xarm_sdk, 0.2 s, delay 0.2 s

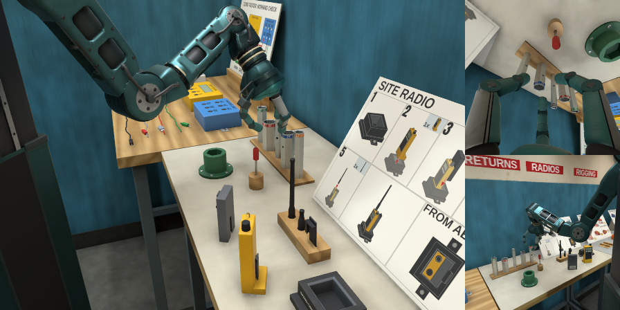R 332 406 152, 11 32 -94, -80 58 11, 49, tips 0 -33 152, 28 16 152, -28 16 152. Base. Camera 590 -451 482, -36 84 -42, 93 37 -5
arm.set_servo_cartesian([331.8, 406.0, 152.3, 173.5, 18.8, -128.1])
arm.set_gripper_position(281)
arm.move_thumb(0.0, -33.0, 152.1)
arm.move_index(28.2, 16.3, 152.0)
arm.move_middle(-28.3, 16.4, 152.2)
base.move(0.0, 0.0, 0.0)

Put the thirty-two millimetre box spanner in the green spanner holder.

arm.set_servo_cartesian([324.4, 426.2, 155.5, 176.5, 14.0, -117.5])
arm.set_gripper_position(282)
arm.move_thumb(0.0, -33.2, 152.2)
arm.move_index(28.6, 16.4, 152.1)
arm.move_middle(-28.4, 16.4, 152.1)
base.move(0.3, 0.0, 0.0)
